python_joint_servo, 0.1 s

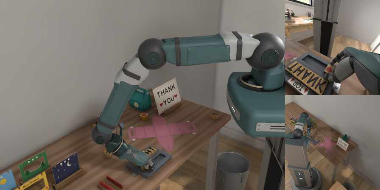R joints -3 84 70 71 -137, 440 -16 33, -23 -42 -88, -86 50 -2, 22, tips 15 21 125, 15 72 125, 6 44 63. Torso joints 829. Base. Camera 347 900 811, 9 -89 -45, -100 -9 -3
arm.servo_j([-0.049, 1.466, 1.214, 1.245, -2.388])
arm.gripper.move(0.022)
arm.move_thumb(0.015, 0.021, 0.125)
arm.move_index(0.015, 0.072, 0.125)
arm.move_middle(0.006, 0.044, 0.063)
torso.move(0.829)
base.move(0.000, 0.000, 0.000)

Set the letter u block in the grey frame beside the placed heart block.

arm.servo_j([-0.050, 1.458, 1.224, 1.243, -2.388])
arm.gripper.move(0.023)
arm.move_thumb(0.016, 0.021, 0.125)
arm.move_middle(0.006, 0.044, 0.065)
